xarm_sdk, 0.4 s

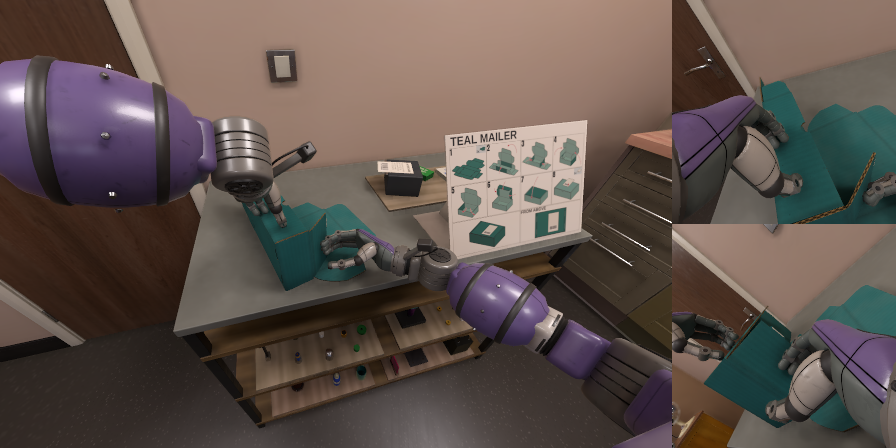R 535 -100 916, -4 99 -10, 100 4 0, 44, tips 15 16 125, 21 75 126, 4 76 125, -13 78 122. L 585 1 1005, 12 -21 -97, -94 -35 -4, 46, tips 17 -19 124, 21 -81 125, 5 -79 124, -12 -83 122. Base. Head -14 40. Camera 171 -21 1312, 74 -19 -64, -25 -97 0
right.set_servo_cartesian([534.6, -100.5, 916.5, 178.0, -84.0, 94.1])
right.set_gripper_position(394)
right.move_thumb(14.7, 16.3, 124.5)
right.move_index(20.7, 75.2, 125.5)
right.move_middle(4.2, 76.3, 125.2)
right.move_ring(-12.5, 78.4, 121.7)
left.set_servo_cartesian([585.3, 0.6, 1005.2, -177.6, -13.6, -70.3])
left.set_gripper_position(407)
left.move_thumb(17.3, -19.0, 123.6)
left.move_index(21.2, -80.8, 125.3)
left.move_middle(4.5, -79.1, 123.6)
left.move_ring(-12.4, -82.9, 121.6)
base.move(0.0, 0.0, 0.0)
head.move(-14.3, 40.0)

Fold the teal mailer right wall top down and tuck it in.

right.set_servo_cartesian([539.5, -99.1, 915.0, 178.6, -83.8, 93.4])
right.set_gripper_position(422)
right.move_thumb(14.8, 16.3, 124.5)
right.move_index(21.7, 79.8, 125.5)
right.move_middle(3.2, 79.6, 126.2)
right.move_ring(-12.6, 78.2, 121.7)
left.set_servo_cartesian([584.0, 1.0, 992.6, -178.2, -13.3, -70.3])
left.set_gripper_position(468)
left.move_thumb(15.1, -13.4, 124.5)
left.move_index(21.1, -80.4, 125.3)
left.move_middle(3.6, -81.1, 124.9)
left.move_ring(-12.4, -82.7, 121.6)
base.move(0.0, -0.1, 0.0)
